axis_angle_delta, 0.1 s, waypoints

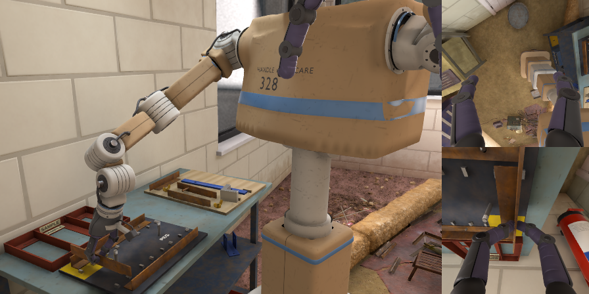R 471 -291 915, 14 -33 -93, 92 38 0, 0, tips 0 -6 145, 0 6 146. L 425 330 1387, 0 0 -100, 0 -100 0, 126, tips 0 75 146, 0 -74 147. Base. Camera 703 485 1391, -61 -75 -25, -77 64 -1

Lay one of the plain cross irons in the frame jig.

right position: 0.1 -0.1 -0.7; rotation: -0.79 -0.57 0.24 3.6; gripper: 0.1; thumb: 0.0 2.8 -1.9; index: 0.0 -4.0 -3.1
left position: 0.0 0.1 0.0; rotation: -0.23 0.97 0.12 0.1
base: 0.0 0.0 0.1
